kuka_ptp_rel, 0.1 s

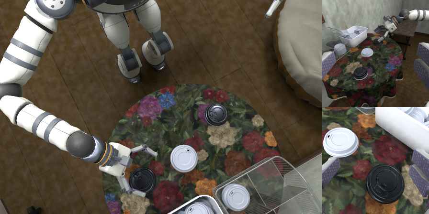R joints 89 63 119 101 81 42 -11, 581 -229 785, 64 48 -60, 66 -74 12, 110. L joints 152 105 88 140 -43 -44 153, 331 190 1013, 51 -83 -22, -85 -52 -4, 120. Torso joints 339. Camera 577 -171 1663, -18 8 -98, 48 88 -1

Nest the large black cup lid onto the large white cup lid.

R: PTP_REL {A1 -0.38, A2 1.17, A3 -0.21, A4 0.69, A5 -1.73, A6 -0.38, A7 3.02}
